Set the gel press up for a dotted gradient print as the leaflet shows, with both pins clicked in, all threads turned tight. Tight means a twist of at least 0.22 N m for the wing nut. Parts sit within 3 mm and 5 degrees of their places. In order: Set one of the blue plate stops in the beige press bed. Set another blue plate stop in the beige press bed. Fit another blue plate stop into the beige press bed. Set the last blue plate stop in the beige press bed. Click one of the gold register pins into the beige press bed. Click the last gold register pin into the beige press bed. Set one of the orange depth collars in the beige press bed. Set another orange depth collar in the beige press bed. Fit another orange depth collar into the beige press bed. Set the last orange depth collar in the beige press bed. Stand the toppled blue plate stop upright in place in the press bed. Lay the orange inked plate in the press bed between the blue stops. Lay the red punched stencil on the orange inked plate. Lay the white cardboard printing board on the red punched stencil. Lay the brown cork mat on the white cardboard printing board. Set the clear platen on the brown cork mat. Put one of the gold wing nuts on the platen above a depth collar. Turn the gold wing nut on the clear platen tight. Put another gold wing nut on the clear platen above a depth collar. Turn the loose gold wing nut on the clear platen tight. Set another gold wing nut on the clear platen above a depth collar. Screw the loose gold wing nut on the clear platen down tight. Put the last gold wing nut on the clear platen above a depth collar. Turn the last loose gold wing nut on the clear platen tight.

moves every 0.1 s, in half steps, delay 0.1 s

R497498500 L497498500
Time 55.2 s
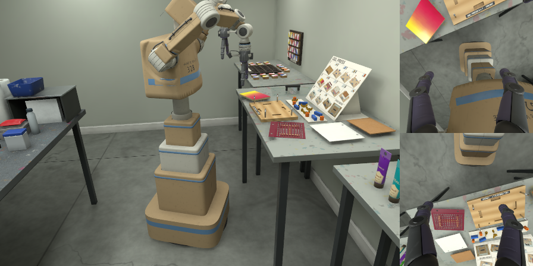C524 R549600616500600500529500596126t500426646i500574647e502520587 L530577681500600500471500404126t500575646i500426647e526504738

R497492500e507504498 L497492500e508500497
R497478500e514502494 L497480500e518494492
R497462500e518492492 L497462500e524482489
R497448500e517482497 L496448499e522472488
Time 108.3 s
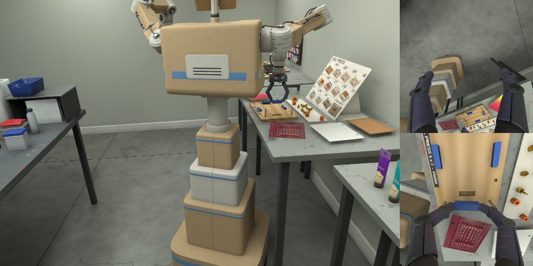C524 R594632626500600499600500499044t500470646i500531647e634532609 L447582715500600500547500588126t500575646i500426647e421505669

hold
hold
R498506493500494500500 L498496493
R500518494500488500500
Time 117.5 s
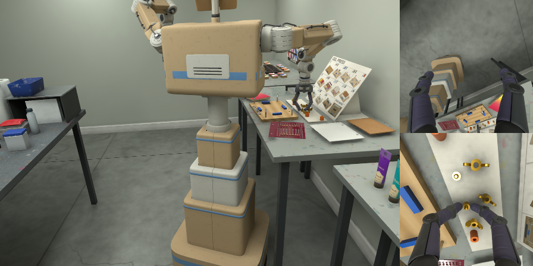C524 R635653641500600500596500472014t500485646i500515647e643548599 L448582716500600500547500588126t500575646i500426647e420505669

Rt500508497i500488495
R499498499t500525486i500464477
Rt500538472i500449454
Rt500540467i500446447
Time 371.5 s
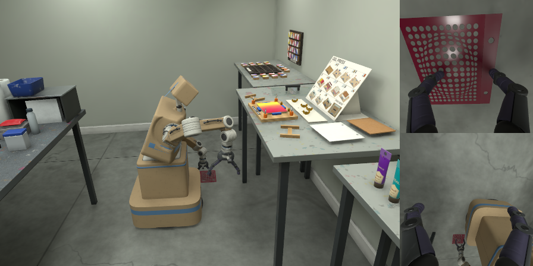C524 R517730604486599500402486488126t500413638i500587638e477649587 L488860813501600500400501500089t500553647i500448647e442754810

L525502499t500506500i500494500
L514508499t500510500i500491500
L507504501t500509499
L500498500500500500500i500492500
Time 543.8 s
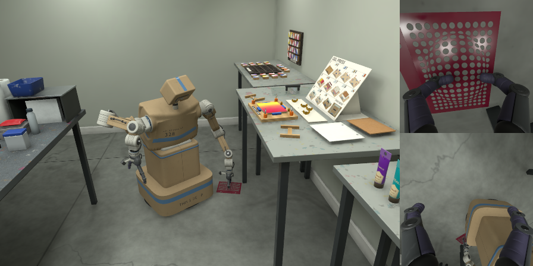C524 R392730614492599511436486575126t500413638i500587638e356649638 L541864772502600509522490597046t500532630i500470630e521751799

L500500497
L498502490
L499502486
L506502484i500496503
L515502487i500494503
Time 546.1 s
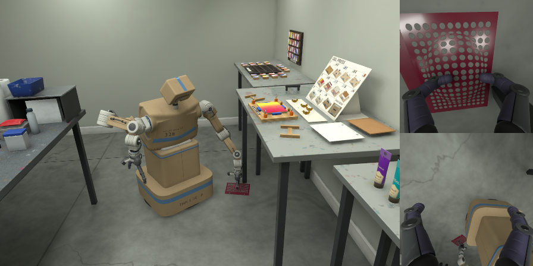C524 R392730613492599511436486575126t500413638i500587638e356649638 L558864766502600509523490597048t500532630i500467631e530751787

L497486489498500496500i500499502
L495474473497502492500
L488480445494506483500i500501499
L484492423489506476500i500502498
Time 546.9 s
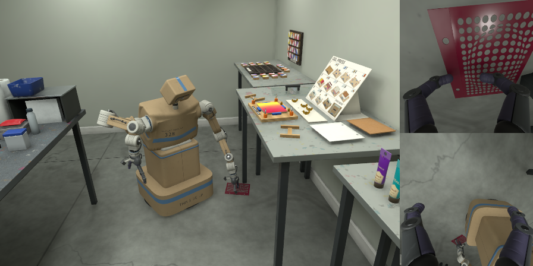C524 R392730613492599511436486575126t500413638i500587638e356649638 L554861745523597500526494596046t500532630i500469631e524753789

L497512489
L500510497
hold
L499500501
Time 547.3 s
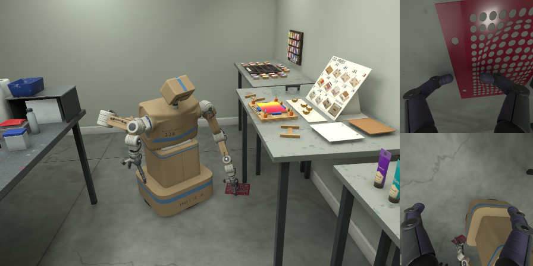C524 R392730613492599511436486575126t500413638i500587638e356649638 L554864743526597498527495596046t500532630i500469631e523754785

hold
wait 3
L500500500
hold
L500500500
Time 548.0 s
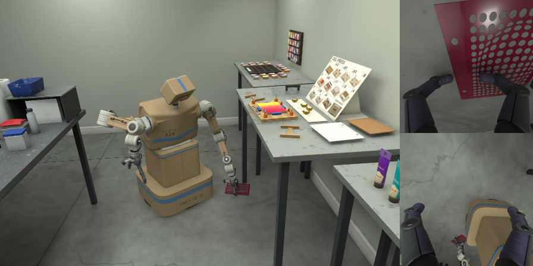C524 R392730613492599511436486575126t500413638i500587638e356649638 L554864743526597498527495596046t500532630i500469631e523754785

hold
L499500501
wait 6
L500500506
L500500508
L502500510i500501500
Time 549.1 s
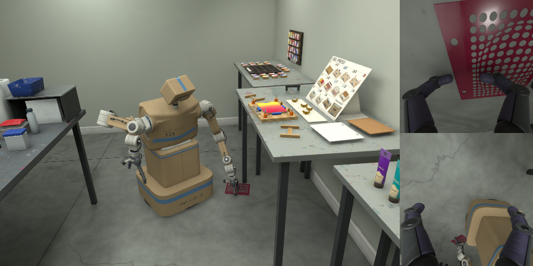C524 R392730613492599511436486575126t500413638i500587638e356649638 L554864744526597497527495596047t500532630i500468630e523755784

L503500511501500499500
L503500511
L502498510i500502501
L503498508
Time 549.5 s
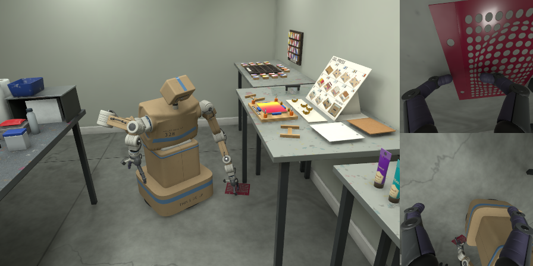C524 R392730613492599511436486575126t500413638i500587638e356649638 L554864745526597498527495596047t500532630i500468630e523754786

L505500507i500503501
hold
L503500506
hold
Li500504500
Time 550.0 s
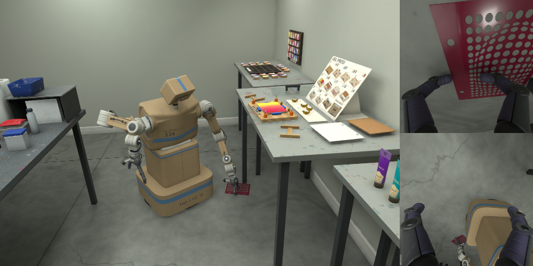C524 R392730613492599511436486575126t500413638i500587638e356649638 L554864746526597497527495596048t500532630i500467631e523754786

hold
Li500505500
hold
hold
L503500506i500506500
hold
L505500507
Li500506500
hold
Li500507500
hold
L506500508
Li500507499
L505500507
Li500508499
hold
hold
Li500509499
L506500508i500509498
hold
hold
hold
Li500510498
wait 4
L505498507i500510497
Li500511497
L506498508
L506496508
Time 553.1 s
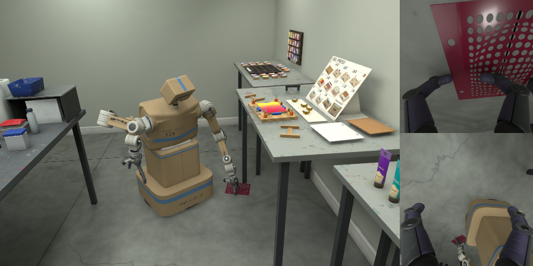C524 R392730613492599511436486575126t500413638i500587638e356649638 L554864746526597497528495596047t500532630i500468631e523754786

hold
L505496507
L505494507i500512496
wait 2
L505496510
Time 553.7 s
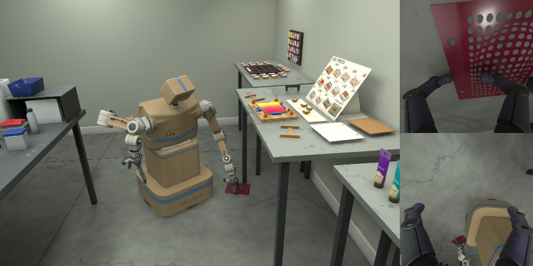C524 R392730614492599511436486575126t500413638i500587638e356649638 L554863746526597497528495596047t500532630i500468631e523754787

hold
hold
L505498507
hold
Li500512495
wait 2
L505496510
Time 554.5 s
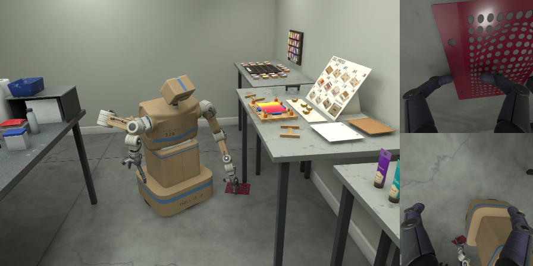C524 R392730614492599511436486575126t500413638i500587638e356649638 L554863745526597497528495596046t500532630i500469630e523754787

L505494510500500500500
L506490508
L506488508499498499500
L506488508499498499500
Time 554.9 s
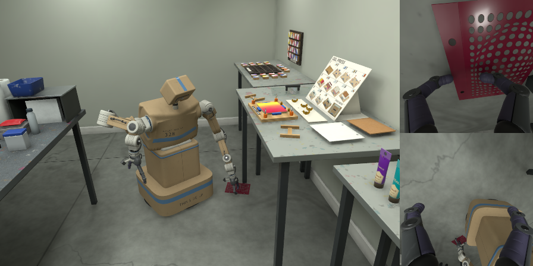C524 R392730614492599511436486575126t500413638i500587638e356649638 L554862745526597497528496596046t500532630i500469630e523754788

L506488508
L505486510499500501500
L505486510497500500500i500511497
L505486510
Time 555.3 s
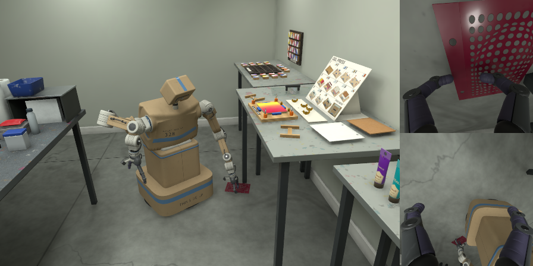C524 R392730613492599511436486575126t500413638i500587638e356649638 L554860746525597495528498596046t500532630i500469630e523753791

L506486508
L506486508500500500500
L506488508497500500500i500510497
L505490510
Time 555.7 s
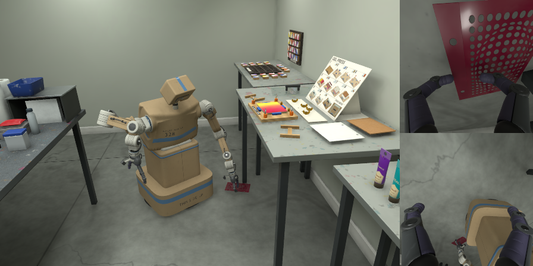C524 R392730614492599511436486575126t500413638i500587638e356649638 L554857746525597494528499596045t500532630i500470630e524752794

L503490508i500509498
hold
L505496507
hold
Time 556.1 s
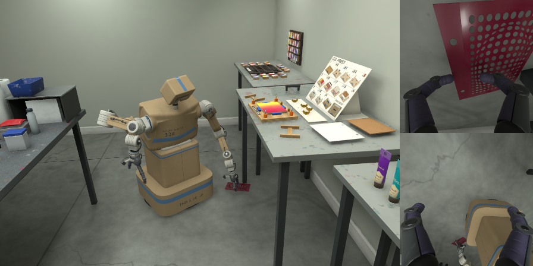C524 R392730614492599511436486575126t500413638i500587638e356649638 L554856746525597493528500596045t500532630i500470630e524751796

hold
L505496507i500509498
L505494507500498500500i500508498
L506490508497498500500
L506488508497500500500
L505486510
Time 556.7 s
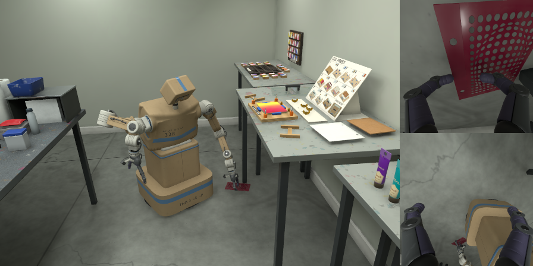C524 R392730613492599511436486575126t500413638i500587638e356649638 L554855746525597492527501596045t500532630i500470631e524751797

L505486510497500500500
L505486510
L505486510497500500500i500508498
L506486511i500507498
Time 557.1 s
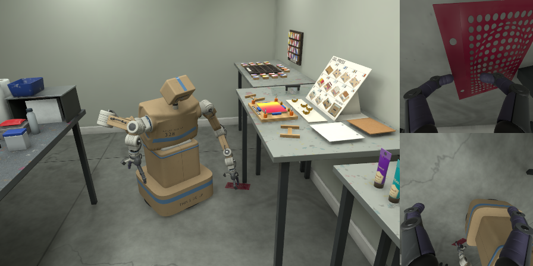C524 R392730614492599511436486575126t500413638i500587638e356649638 L555852747524596489528504596045t500532630i500470631e525749800

L506486511497500500500
L505486510
L505488510497500500500
L505490510
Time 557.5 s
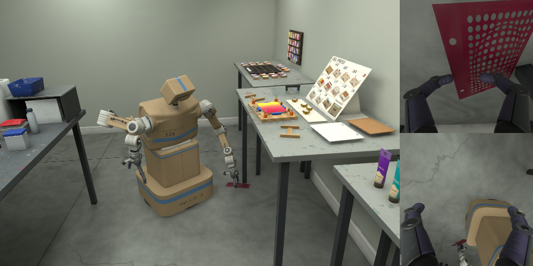C524 R392730614492599511436486575126t500413638i500587638e356649638 L555850748524596487528506596046t500532630i500469631e525748803

L505490510
L505492510500498500500i500507498
hold
Li500507498
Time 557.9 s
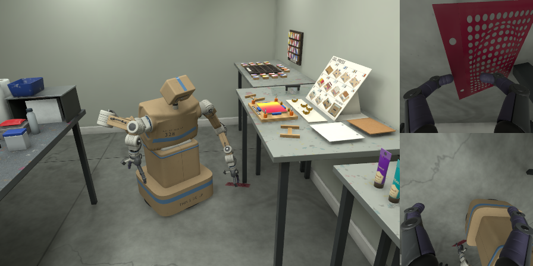C524 R392730614492599511436486575126t500413638i500587638e356649638 L555848749523596486528507596046t500532630i500469631e525746805

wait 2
L503498506i500507498
L505494507500500500500
L503492508
L505492510499500499500
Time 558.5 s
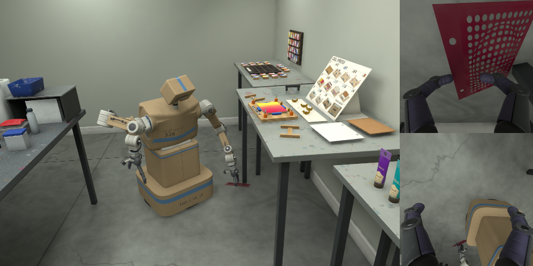C524 R392730614492599511436486575126t500413638i500587638e356649638 L555847749523596486527508596046t500532630i500469630e525746805

L506490511499500499500
L506488511497500500500
L506488511
L505488513
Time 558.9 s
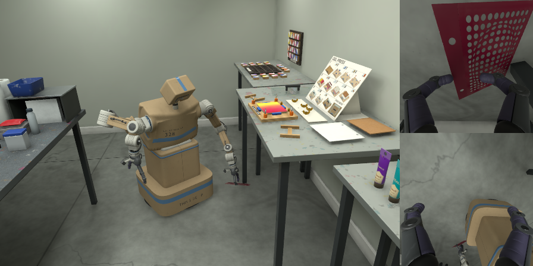C524 R392730614492599511436486575126t500413638i500587638e356649638 L556845750523596484527510596046t500532630i500469630e526745808

L505488513500500500500
L505488513497500500500
L505490513
L505490513
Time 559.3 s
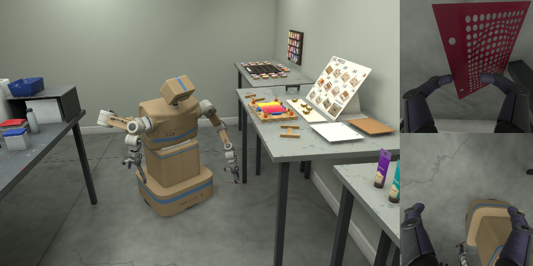C524 R392730614492599511436486575126t500413638i500587638e356649638 L556843752522596482528512595046t500532630i500469630e526743810

L505492510500500500500
L505492510
L505494510500500500500
Li500507499
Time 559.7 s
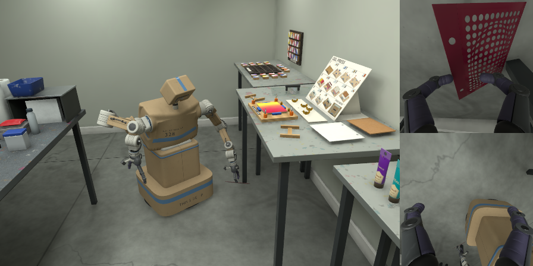C524 R392730614492599511436486575126t500413638i500587638e356649638 L556841753522596481528512595046t500532630i500469630e527741812

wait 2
L503500506
L503496508
L505494510
L503492511500498500500
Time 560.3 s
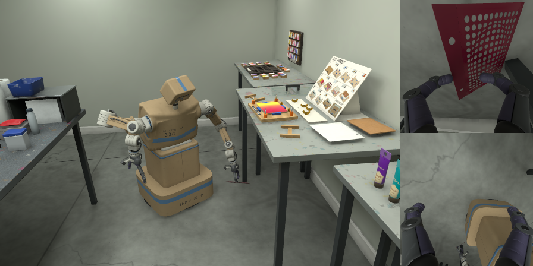C524 R392730614492599511436486575126t500413638i500587638e356649638 L556841753522596481528513595047t500532630i500469630e527741813

L505492513
L506490514
L506490514
L505490513500500500500
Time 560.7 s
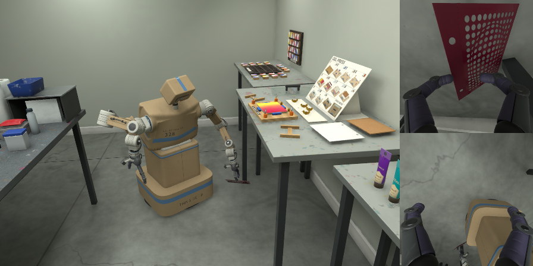C524 R392730614492599511436486575126t500413638i500587638e356649638 L557839755522596481527513595046t500532630i500469630e527739815

L503490514
L503490514499500499500
L505492513
L505492513
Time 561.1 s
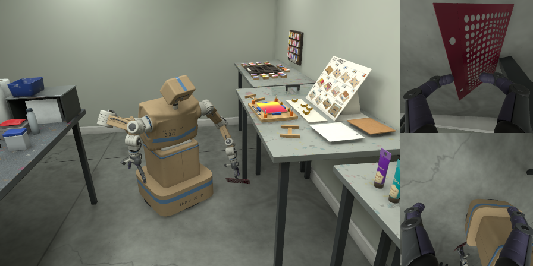C524 R392730614492599511436486575126t500413638i500587638e356649638 L557837757522595480527514595045t500532630i500470630e528737817

L505492513i500505500
L503494511
L503496508i500504500
hold
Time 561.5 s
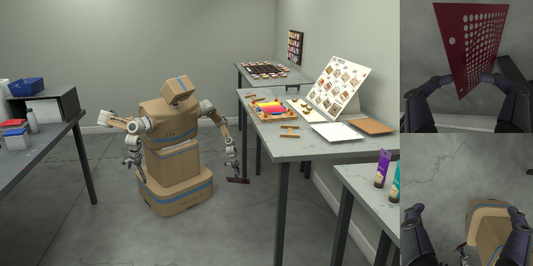C524 R392730614492599511436486575126t500413638i500587638e356649638 L558835759522595479527514595045t500532630i500470630e528735819

L502500504i500504500
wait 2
L503500506i500503500
L503498508
L505494510503500500500
L503494511
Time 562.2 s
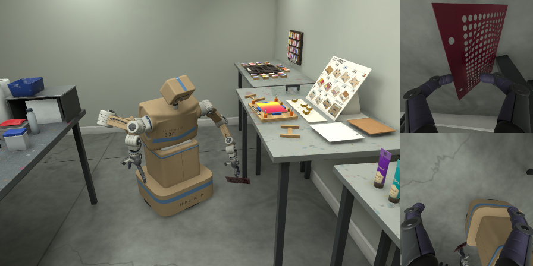C524 R392730614492599511436486575126t500413638i500587638e356649638 L558835759522595479527514595046t500532630i500469631e529734819

L505494513
L503492514503500500500
L503492514504500498500
L505492515504500498500
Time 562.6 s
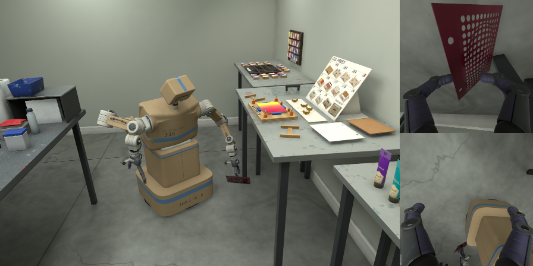C524 R392730614492599511436486575126t500413638i500587638e356649638 L558833761522596481527513595046t500532630i500469631e529733820

L505492515
L505492515504500498500
L505494513
L505494513i500503500
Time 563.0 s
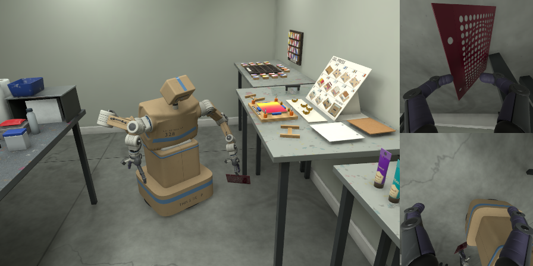C524 R392730614492599511436486575126t500413638i500587638e356649638 L559832763522596482527511596046t500532630i500469630e530731822

L505494513503500500500
L503496511504500498500
L503498508
L502498507
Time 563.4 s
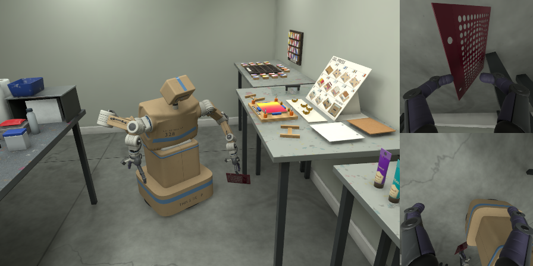C524 R392730614492599511436486575126t500413638i500587638e356649638 L560830765523596484527510596046t500532630i500469630e531729823

hold
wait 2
Li500502501
L503500506
L503498508503500500500
